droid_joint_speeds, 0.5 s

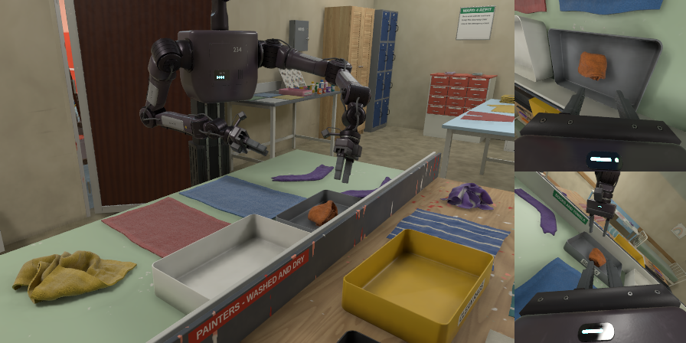R joints -38 7 -24 129 -5 -18 127, 403 0 198, 83 49 -27, 54 -53 65, 22. L joints 73 39 -86 70 -56 3 142, 630 168 135, 24 -38 -89, -35 82 -44, 56. Torso joints 814. Base. Camera 1564 -671 562, -83 46 -31, 49 87 0

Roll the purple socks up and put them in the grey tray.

[0.19, 0.35, -0.24, -0.01, 0.35, 0.00, -1.72, 0.27, 0.02, 0.36, -0.04, 0.22, -0.09, -0.01, -0.04, 0.49, 0.002, 0.000, 0.000, 0.000]
